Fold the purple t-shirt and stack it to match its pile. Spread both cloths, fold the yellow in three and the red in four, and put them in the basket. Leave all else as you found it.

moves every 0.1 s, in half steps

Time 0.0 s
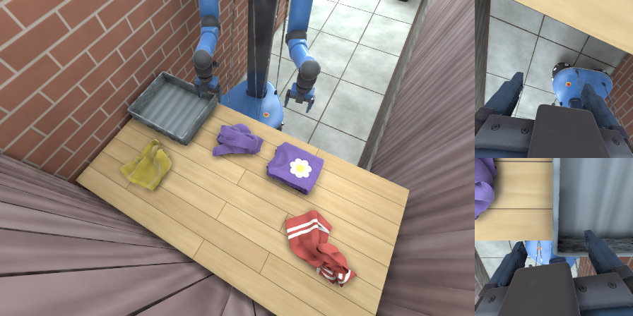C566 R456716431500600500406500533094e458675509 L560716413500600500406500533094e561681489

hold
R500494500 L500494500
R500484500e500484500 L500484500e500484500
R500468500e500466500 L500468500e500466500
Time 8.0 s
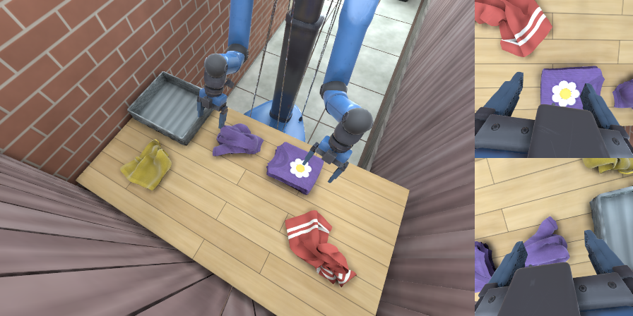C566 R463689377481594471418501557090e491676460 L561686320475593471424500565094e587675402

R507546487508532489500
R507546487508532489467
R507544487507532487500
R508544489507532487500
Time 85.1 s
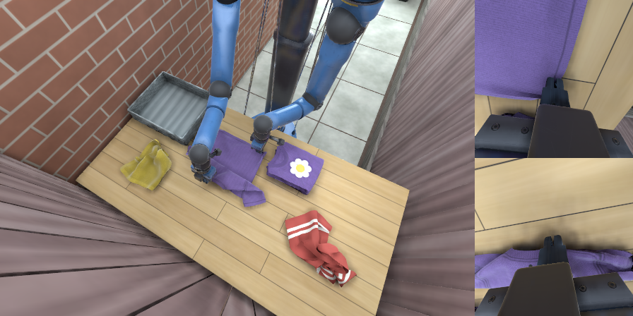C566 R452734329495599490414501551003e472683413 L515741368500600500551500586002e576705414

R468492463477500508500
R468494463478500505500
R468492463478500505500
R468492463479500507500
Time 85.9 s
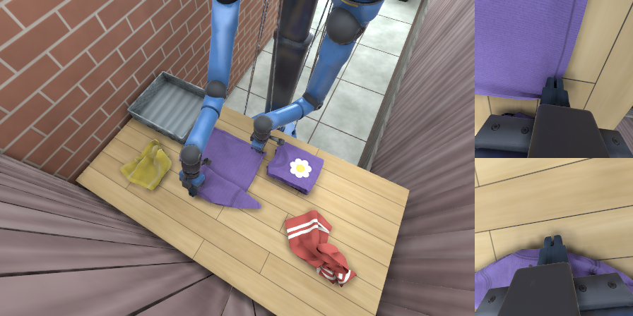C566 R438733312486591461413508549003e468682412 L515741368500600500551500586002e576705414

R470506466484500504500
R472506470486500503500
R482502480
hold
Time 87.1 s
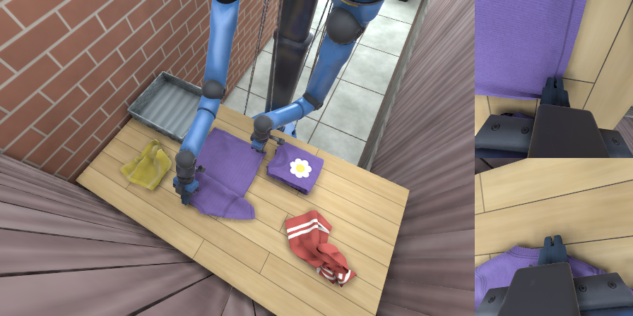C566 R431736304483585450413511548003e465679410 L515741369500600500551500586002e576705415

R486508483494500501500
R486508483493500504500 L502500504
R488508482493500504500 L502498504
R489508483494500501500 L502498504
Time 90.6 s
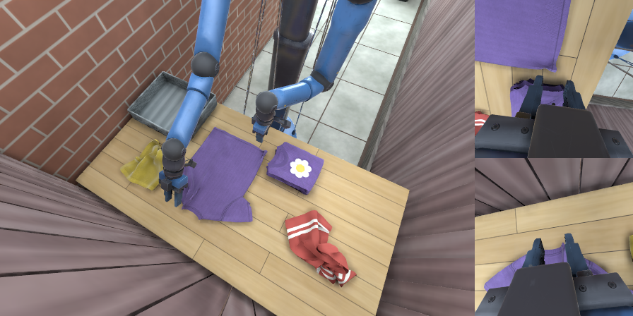C566 R427707299481581444413512547035e462643406 L516709369500600500552500586035e577674415

hold
hold
hold
hold
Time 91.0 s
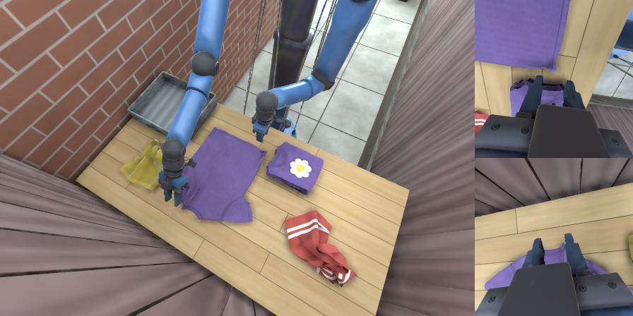C566 R427706299481581444413512547035e462642405 L516708370500600500552500586035e577672415

R503498505 L498498496500498500500
R512492527504498500500 L496490480499486503500
R522484549511496499500 L495482462497472504500
R529480562515496499500 L493478454497466504500
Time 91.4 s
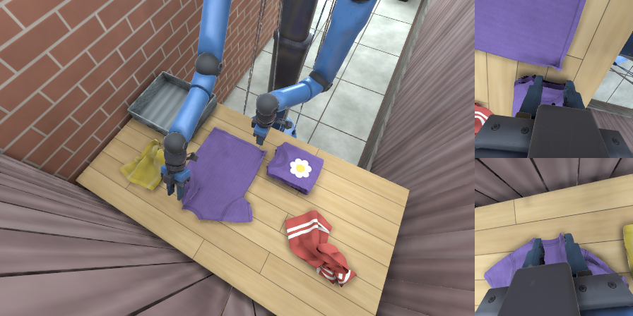C566 R430704306483584448412510546035e464648411 L515706364498600499539502592035e575672413

R529480562515496499500 L493478454497468504500
R527482563515496499500 L493478454497468504500
R527482563515496499500 L492478452497466504500
R529482562514496497500 L492480452497466504500
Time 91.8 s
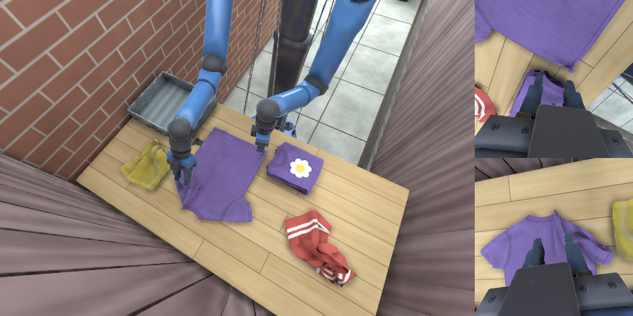C566 R437700320485589457411506544035e468655420 L513701353496600497514504599035e569672408

R529482562516496496500 L493480454498468505500
R527482563517496498500 L493480454498468505500
R527482563515496499500 L492480452497468504500
R528482560515496499500 L492480452497468504500
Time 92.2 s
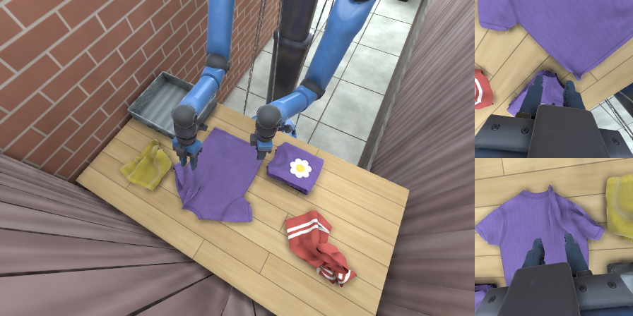C566 R443696333488594467409503542035e471660426 L511697343494600494489505599035e564671402

R529482562515494499500 L492480452497468504500
R527480563517494498500 L492478452497468504500
R527480563517496498500 L495478453497466504500
R529482562515496499500 L495478453497466504500
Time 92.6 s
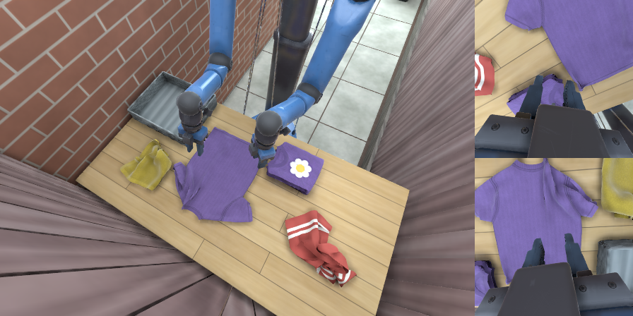C566 R449692347490597477408500539035e473663431 L510692332493599491464506593035e560668394

R529482562515496499500 L493478454497468504500
R527480563517496498500 L493476454497468504500
R524482557514496497500 L495478457497470504500
R516492534 L497486474498482501500
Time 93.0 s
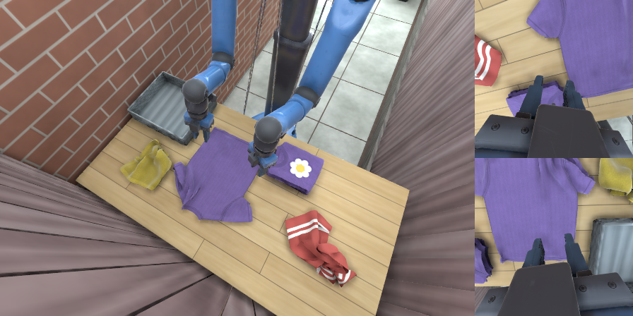C566 R455688359493599486407498536035e476665436 L508688322492599488444506583035e556666387

R506498511 L500494491500494500500
R501500502503500501500
hold
hold
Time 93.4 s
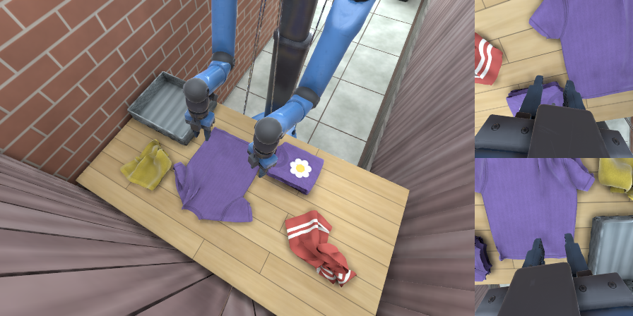C566 R455688359492599488407497536035e476666437 L508687322493599488443506582035e555665386

hold
hold
R500504500 L500504500
R500516500e500516500 L500516500e501518502
R500532500e500534500 L500534500e501534502
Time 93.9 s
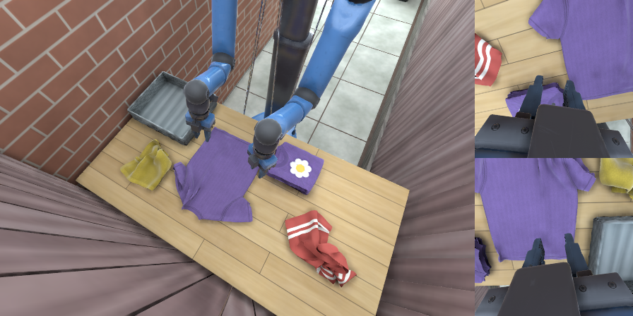C566 R455691360492599488407497536035e476667437 L508690322493599488443506582035e555666387

R500546500e499544503 L500546500e502544504
R500552500e500544504 L500550500e502544504
R500546500e499542503 L500546500e502542504
R500538500e500540500 L501540502e501540502
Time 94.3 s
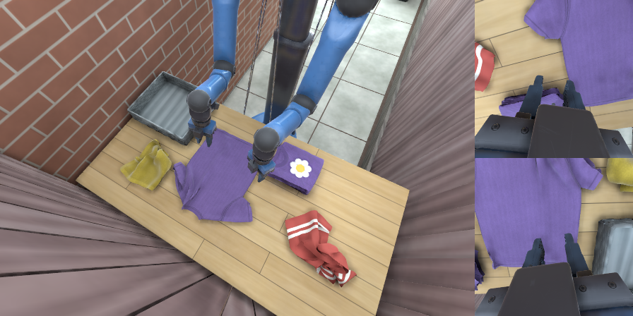C566 R455701359492599488407497536035e476676437 L508701322493599488443506582035e556676387

R501528502e498538496 L501528502e499538498
R501514502e498526496 L501514502e498526496
L500502500
hold
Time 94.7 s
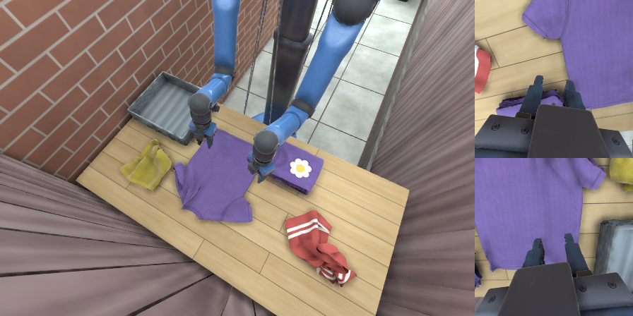C566 R455704359492599488407497536035e476682437 L508704322493599488443506582035e555681386

hold
hold
R534512504501502497500 L497512481502492499500
R568524509503506496500 L492524464504486498500
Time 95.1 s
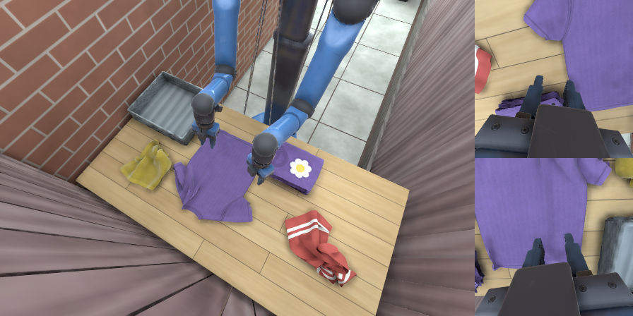C566 R460706360493599488407498537035e477682437 L508706319494599489440505580035e555681385

R582528508505506497500 L493526458504484500500
R583526507505506497500 L493526458504484500500
R583526510504506495500 L492528459504484498500
R581526511504506495500 L492526459504484498500
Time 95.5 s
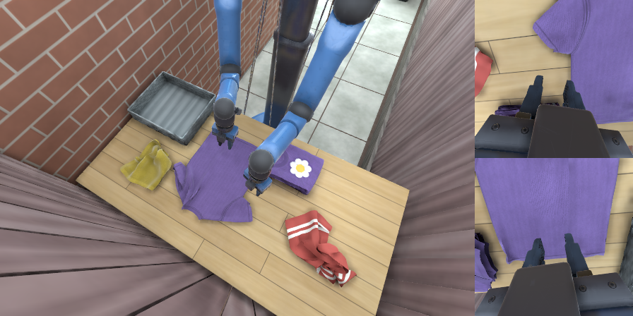C566 R478712362495600492409499542035e483683440 L506712310496600492431503572035e552677379

R580526509504506495500 L492526459504484498500
R580526509504506495500 L492526459504484500500
R582526508504506495500 L492526459504484500500
R582528508505506497500 L492526459504484498500
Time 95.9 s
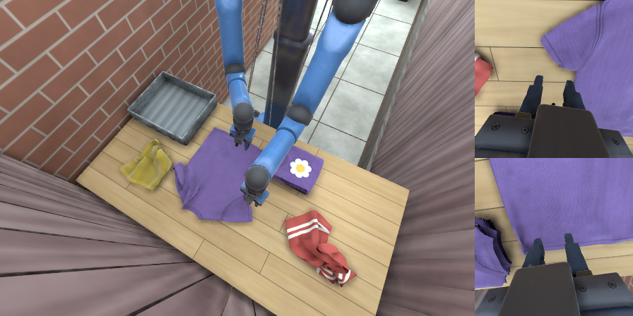C566 R496718364497600496411499546035e487684442 L504718301498600495422501563035e548672371

R582526508505506497500 L492526459504484498500
R580526509504506495500 L491526457504484500500
R580526509504506495500 L491526457504484500500
R577526508503506496500 L491526462504486498500
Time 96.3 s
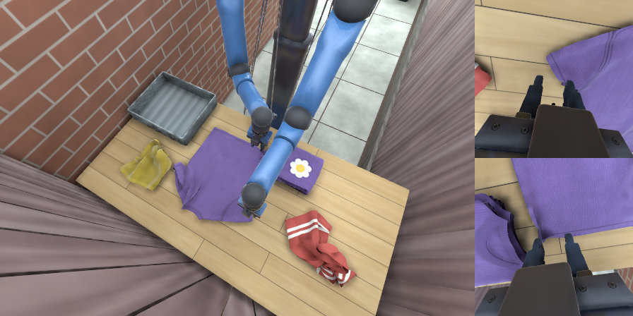C566 R514724365499600500413499550035e492683441 L502724292500600499415500553035e544664362

R549532503501504497500 L495532478502492499500
R521540500 L498538492
R508542498 L499542498
R505542497 L497542499500500500500
